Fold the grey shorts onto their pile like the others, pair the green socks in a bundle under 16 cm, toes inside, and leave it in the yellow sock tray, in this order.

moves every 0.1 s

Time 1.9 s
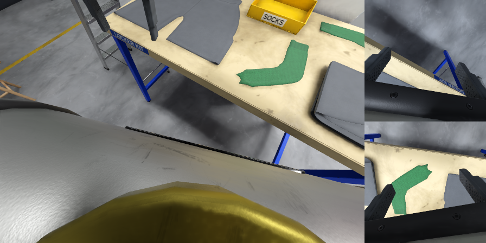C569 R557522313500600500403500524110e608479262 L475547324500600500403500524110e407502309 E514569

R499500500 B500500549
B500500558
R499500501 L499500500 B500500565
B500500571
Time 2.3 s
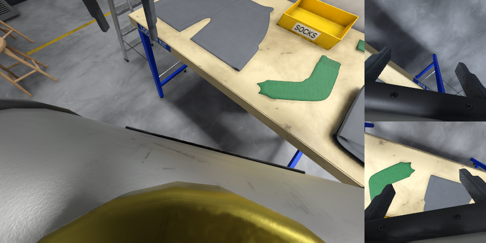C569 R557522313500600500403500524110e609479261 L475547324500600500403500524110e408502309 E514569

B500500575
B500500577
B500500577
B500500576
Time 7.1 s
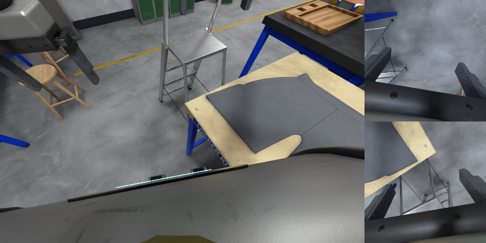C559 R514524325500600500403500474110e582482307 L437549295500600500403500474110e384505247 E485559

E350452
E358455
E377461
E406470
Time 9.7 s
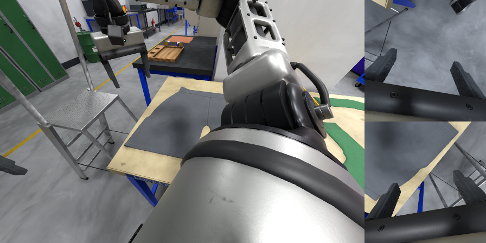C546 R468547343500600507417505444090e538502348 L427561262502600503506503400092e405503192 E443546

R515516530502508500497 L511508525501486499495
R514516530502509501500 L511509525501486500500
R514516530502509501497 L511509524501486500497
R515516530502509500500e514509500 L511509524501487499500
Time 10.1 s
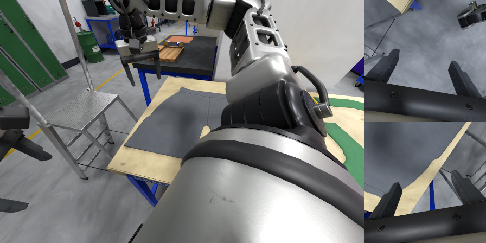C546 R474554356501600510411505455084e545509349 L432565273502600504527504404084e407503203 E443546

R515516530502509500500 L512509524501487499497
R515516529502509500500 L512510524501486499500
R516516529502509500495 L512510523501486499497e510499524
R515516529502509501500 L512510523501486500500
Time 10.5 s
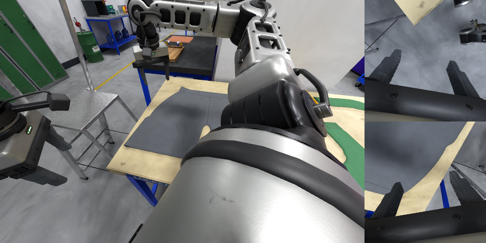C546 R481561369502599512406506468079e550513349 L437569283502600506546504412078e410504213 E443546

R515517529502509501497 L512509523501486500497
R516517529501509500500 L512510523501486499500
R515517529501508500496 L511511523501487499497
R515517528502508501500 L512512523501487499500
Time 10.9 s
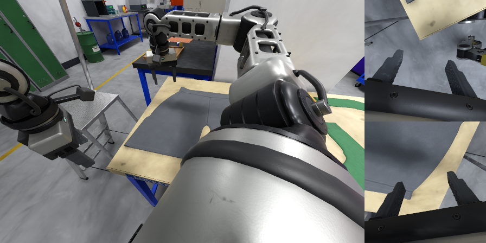C546 R487569381503599513402506481072e553517349 L442573293502600507564504423072e415505224 E443546

R516518528502509501497 L513512523501486498497
R516518528501509501500 L513513523501486498500
R516518528501508502497 L512514522502486498497
R516518528502508502500 L512515522502487499500
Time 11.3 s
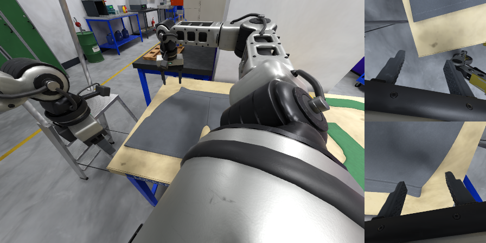C546 R494577394503599514400504493066e555520349 L448579303503600509579503439066e421509233 E443546

R517518527502509501497 L513515522501487499496
R517519527501509501500 L514516522501486498500
R516520527501508501496 L513517521502486498497
R516519527501508501500 L513517521502486498500
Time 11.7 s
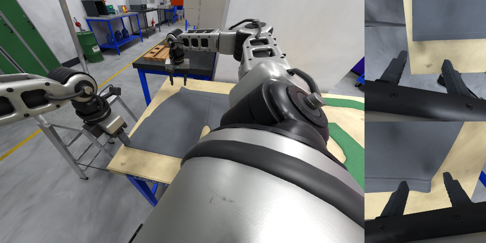C546 R501585406503599516400502507059e554522350 L453586313503599511590502456059e428514241 E443546

R516519526501508501500 L513517521501487499500
R515517524502508501500 L512516519501488499500
R513515521502507501497 L511514516501489499496
R510511516501505501500 L508510512501492499500e510515508
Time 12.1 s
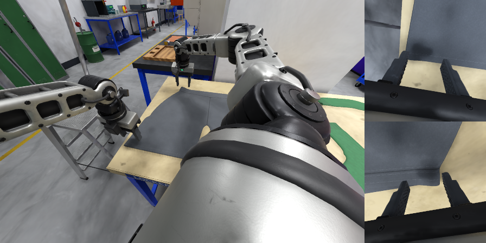C546 R508593416504598517402501518056e549524351 L458593321503599513596500474055e435520248 E443546

R507508511501503500500 L505507509501495499500e505516505
R503504505500502500500 L502504505e501510501
R501501501500501500500 L501501501500499500500e500505500
Le500501500
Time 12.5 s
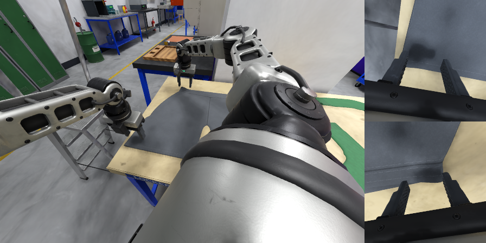C546 R509595419504598517402500522056e547525352 L460595323503599513598500478055e437525249 E443546

hold
L500501500
R500505500 L500505500
R501509500 L500509500
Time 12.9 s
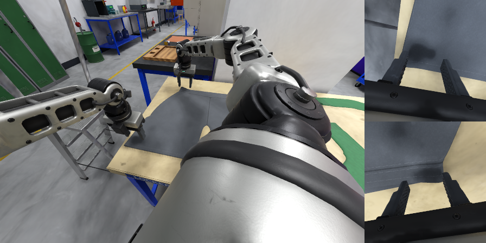C546 R510596419504598517402500522056e547525352 L460596323503599513598500479055e437526249 E443546

R501511501 L499511500
R501511501 L499511500501500500500e498510500
R502511500 L499511500e498511500
R502510500e501503499 L499510500e499511500
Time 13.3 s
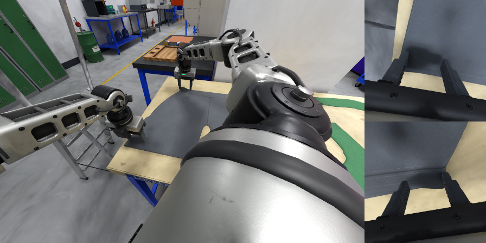C546 R510600419504598517402500522056e547527352 L460600323503599514598500478055e436529249 E443546

Re501504500 L500506500
hold
hold
R500500500
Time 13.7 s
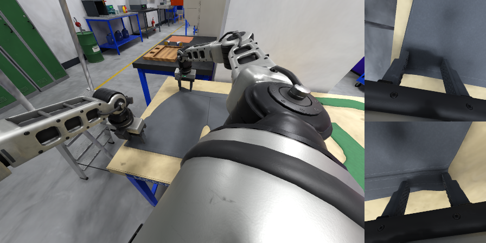C546 R510602419504598517402500522056e547528352 L460602323503599514598500478055e436531249 E443546

L500500500
R500501500 L500501500
R500502501 L500502500
hold
R500501500 L500501501
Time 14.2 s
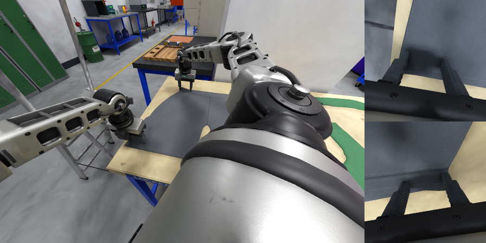C546 R510602419504598517402500522056e546528352 L460603323503599514598500479055e436531249 E443546

R500501500 L500501501
R500502500 L500502500
L500502500
R500501500
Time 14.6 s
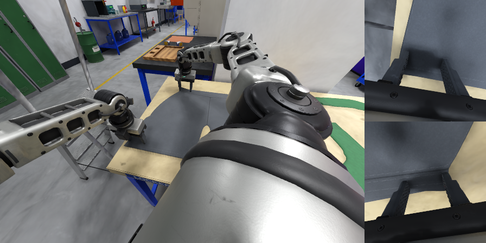C546 R510603419504598517402500522056e546528352 L460603324503599514598500479055e437532249 E443546

R500501501 L500501500
R500502501 L501502500
L500503500
L500502501
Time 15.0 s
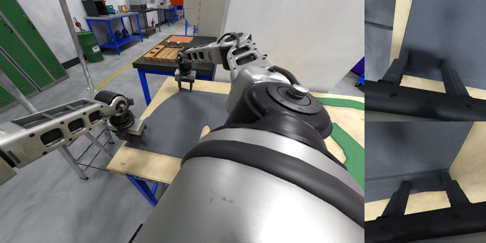C546 R510603419504598517402500522056e546529352 L460604324503599514598500479055e437532249 E443546

L500502501
R500501500
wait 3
L500502500
L500503500
hold
hold
L500504500
hold
hold
L500503500500500501494
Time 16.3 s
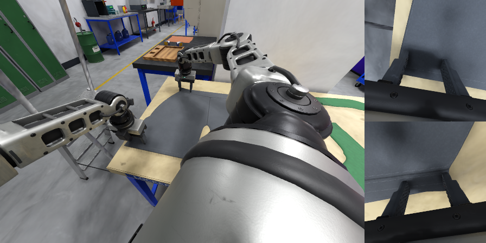C546 R510603419504598517402500522056e546529352 L460604324503599514598500479055e437532249 E443546

L501503500
L502504500500500500494
L503504500
L503503499500500500494
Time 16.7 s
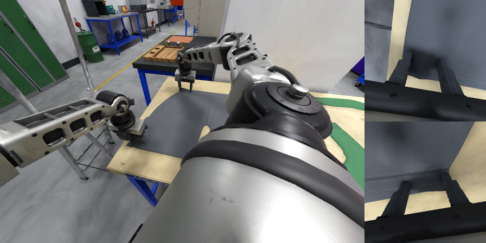C546 R510603419504598517402500522056e546529352 L461604324503599514598500478038e437532250 E443546

L503503499
L502504499500500500495
L503503499
L503503499499500500494
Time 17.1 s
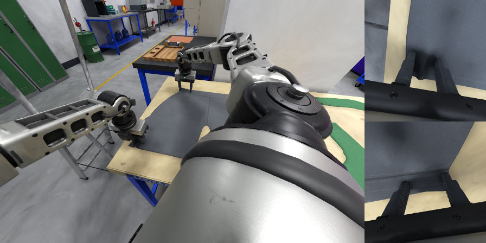C546 R510603419504598517402500522056e546529352 L462604324503599514598500478027e437532249 E443546

L503504499
L502504499500500500494
L503503499
L503504499500500500494
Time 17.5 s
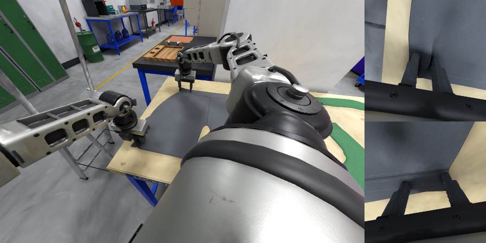C546 R510603419504598517402500522056e546529352 L463604323503599514598500478016e438532250 E443546

L503504499
L503503499499500500494
L503503499
L503504499500500500497
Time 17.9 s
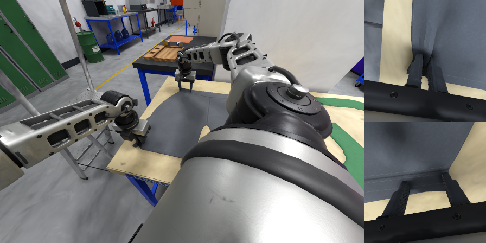C546 R510603419504598517402500522056e546529352 L464604323503599514598500479007e438533250 E443546

L503504498
L503503498
L503504499
L503504499
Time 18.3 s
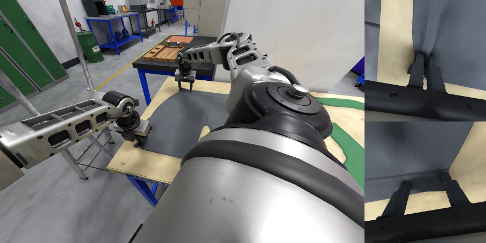C546 R510603419504598517402500522056e546529352 L464604323502599514598501479007e438533250 E443546

hold
L502503499
hold
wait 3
R500502501
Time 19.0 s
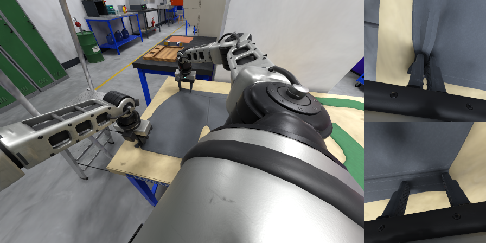C546 R510603419504598517402500522056e546529352 L465604323503599514598501478007e438533250 E443546

R500503501
hold
hold
R500503501
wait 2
R501503500500500500493
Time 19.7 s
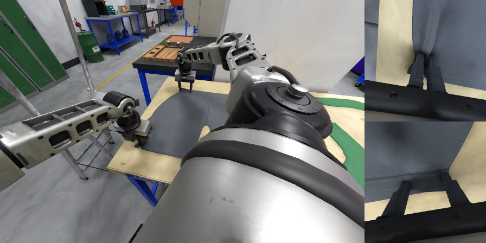C546 R510604420504598517402500522056e545529352 L465604323503599514598501478007e438533250 E443546

R502504500
R503504500500500500494
R503503500
R503504500500500500495
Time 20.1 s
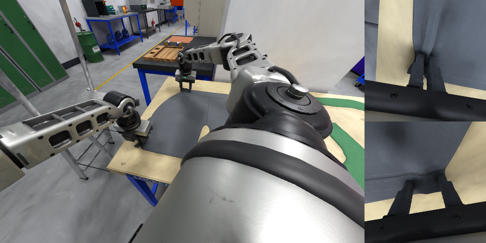C546 R511604420504598517402500521044e546529352 L465604323503599515598501478007e438533250 E443546

R504504500
R505504500500500500494
R505504500
R505503500500500500494
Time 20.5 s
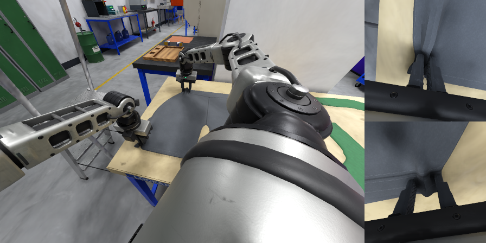C546 R512604419503598517402499521033e547529352 L465604323503599515598501478007e438533250 E443546

R505503500
R504504500500500499495
R504504500
R504503500500500500494
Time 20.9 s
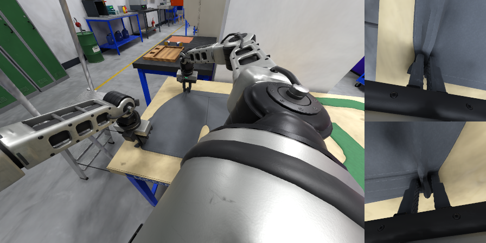C546 R513604419503598517402500521022e549529352 L465604323503599515598501478007e438533250 E443546

R505503500
R505504500500500500494
R505504500
R505504500500501499496
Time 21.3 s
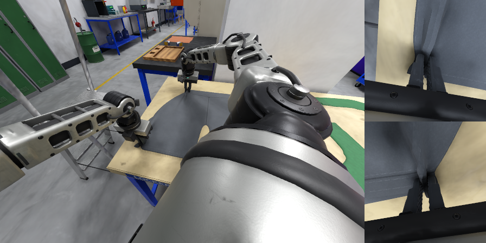C546 R514604419502598517402499521011e550529351 L465604323503599515598501478007e438533250 E443546

R505503500
R505504500
R505504500
hold
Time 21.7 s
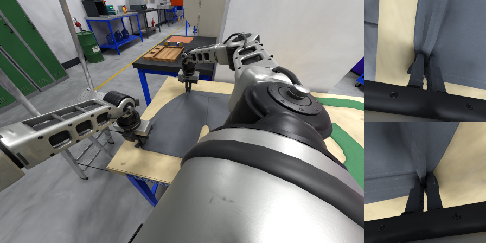C546 R515603419503598518402499521007e551529351 L465604323503599515598500478007e438533250 E443546

R504504500
hold
hold
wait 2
R504501500 L501500499500500500500e495523494
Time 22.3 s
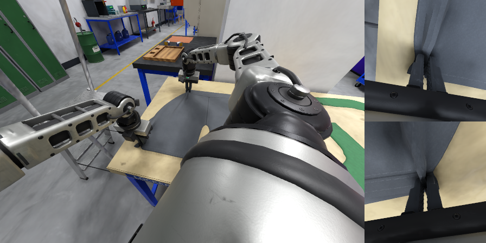C546 R515603419503598518402499521007e551529351 L465604323503599515598501478007e438533250 E443546

R504498500501500500500 L502496499501500500500
R504493500503500500500 L501490500502499499500
R504489500505500500500 L503484500504500499500
R505487499506500501500 L504481500505500499495
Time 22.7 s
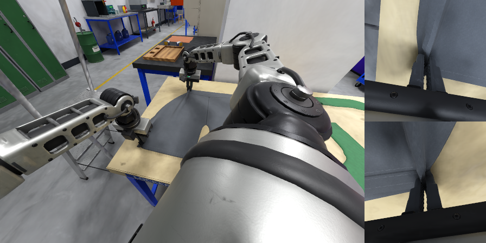C546 R517601418503598521402498521007e556528350 L466600323504598518598500479006e435537247 E443546

R504485499506500501500 L504479500505500499500
R505486499506500501500 L505480500505500498500
R505488499506500501500 L505482500505500498500
R505490499506501501500 L506484500506500498500
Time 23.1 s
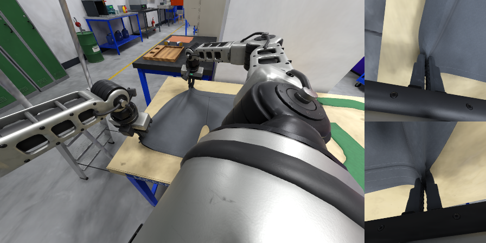C546 R519595418501595530402494521007e564529347 L468591323506596526598500479004e431533245 E443546

R505491500506501502500 L507484500507500498500
R505492500505501502500 L507485500507500499500
R505492500505501501500 L506485500507500499500
R505492499506501501500 L507486499507500498500
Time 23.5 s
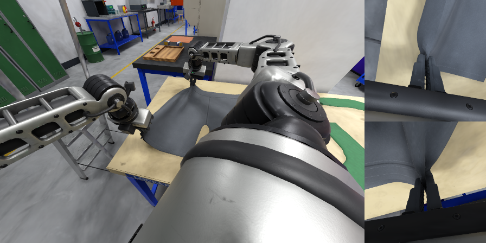C546 R521591417499593538403490522007e569530344 L471585323508593536598500479004e427530243 E443546

R505492499506501501500 L506486499507500498500
R505493499506501501500 L508486499507501498500
R505493500505500501500 L508487499507500498500
R505494500505500502500 L508488499507500498500
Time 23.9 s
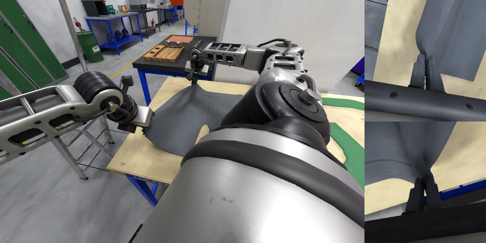C546 R523588417498589546403487522007e574532341 L474579322510588545598500479004e425529240 E443546

R505494500506501502500 L508488499507500499500
R506494499506501501500 L508488499507500499500
R506494499505501501500 L508489499508500498500
R505495500505501501500 L508490498508500498500
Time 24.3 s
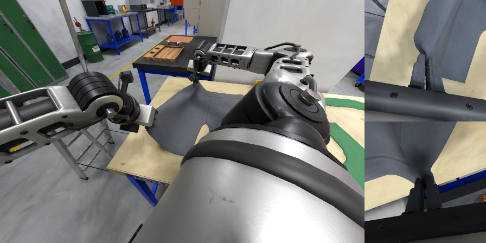C546 R525585417497585552404483522007e579534338 L478573322512583555598500479004e423528238 E443546

R505496500506501501500 L509490498507500498500
R506497500506501501500 L509491498507500498500
R506497500505501502500 L509492498507500498500
R505498500505500502500 L509494498506500498500
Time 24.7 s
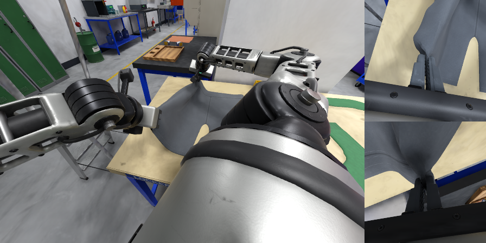C546 R528583416496580559405479522007e583535335 L482570321514576564598500479004e421528237 E443546

R505499500505500501500e506506494 L508495498505500499500
R504500500e504507495 L506497498504500499500
R502499500502501500500e502502498 L504498499503500499500
Re501500499
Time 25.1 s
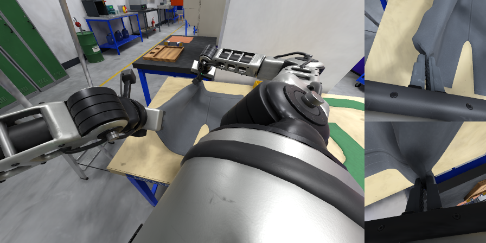C546 R529583416495577563405477521007e585537332 L485568321515571568598499479004e421529237 E443546

R500501500501500500500
R500500501
hold
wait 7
R502500501 L500500500 B499500501
